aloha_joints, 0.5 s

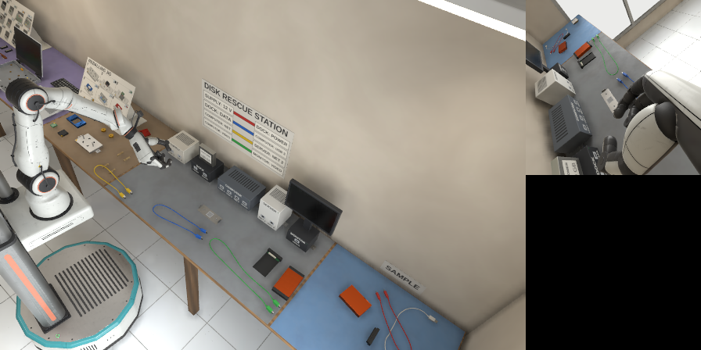R joints -9 7 131 126 -60 48, 587 -127 251, 80 -27 -53, -50 -79 -35, 21, tips 24 37 154, 24 96 157, 9 62 105, -14 57 94, -31 55 84. Torso joints 564. Base. Camera -83 -1258 1550, 52 44 -73, 72 -69 11
[-0.155, 0.115, 2.286, 2.192, -1.049, 0.832, 0.15, 0.024, 0.037, 0.154, 0.024, 0.096, 0.157, 0.009, 0.062, 0.105, -0.014, 0.057, 0.094, -0.031, 0.055, 0.084, 0.564, 0.000, 0.000, 0.000]

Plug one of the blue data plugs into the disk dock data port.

[-0.041, 0.172, 2.251, 2.260, -1.015, 0.676, 0.15, 0.024, 0.037, 0.154, 0.024, 0.097, 0.156, 0.009, 0.062, 0.106, -0.014, 0.057, 0.094, -0.030, 0.056, 0.084, 0.563, 0.000, 0.000, 0.000]
